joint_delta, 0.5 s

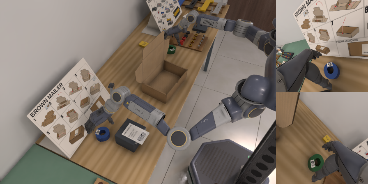R joints 37 76 -76 48 79 -54 -15, 698 -281 77, 0 0 -100, 93 36 0, 96, tips 15 -12 123, 21 106 124, 4 106 126, -13 107 122, -27 103 103. L joints 52 70 -64 57 31 -75 50, 622 511 97, 1 -1 -100, -63 -77 0, 96, tips 15 12 123, 21 -106 124, 4 -106 125, -13 -107 122, -28 -105 102. Torso joints 514. Base. Camera 66 928 1063, 41 -54 -74, -80 -59 -2

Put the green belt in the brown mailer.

R500499501499501500499500t500500501m500500500l500502499 L496482492495479516515500t500500501i500500500m500500501l500500500
